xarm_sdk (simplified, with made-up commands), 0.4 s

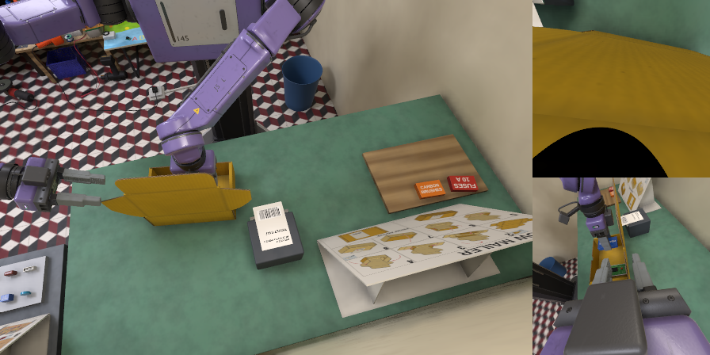R 592 -209 232, -1 91 -42, 100 1 0, 39. L 530 -15 105, 0 0 -100, 0 -100 0, 49. Camera 873 140 779, -46 1 -89, 6 100 -2
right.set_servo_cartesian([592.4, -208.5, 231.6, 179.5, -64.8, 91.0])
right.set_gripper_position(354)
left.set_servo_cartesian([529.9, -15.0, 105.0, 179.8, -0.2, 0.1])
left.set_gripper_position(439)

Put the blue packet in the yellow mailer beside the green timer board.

right.set_servo_cartesian([592.6, -208.8, 231.3, 179.5, -64.9, 91.0])
left.set_servo_cartesian([530.0, -16.0, 66.8, 179.8, -0.1, 0.1])
left.set_gripper_position(396)
